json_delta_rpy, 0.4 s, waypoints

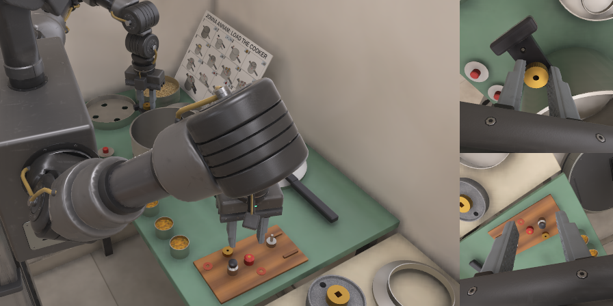R 361 -299 292, 0 0 -100, -98 20 0, 44. L 367 432 145, 0 0 -100, 79 -61 0, 26. Base. Camera 63 -847 988, 33 71 -62, 92 -40 3

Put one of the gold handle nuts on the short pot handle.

{"right": {"position": {"x": 0.0, "y": -0.1, "z": 0.0}, "rotation": {"roll": -0.4, "pitch": -0.2, "yaw": -0.2}}, "left": {"position": {"x": -0.9, "y": -1.1, "z": -6.2}, "rotation": {"roll": 0.4, "pitch": -0.1, "yaw": 0.6}, "grip": 0.18}}
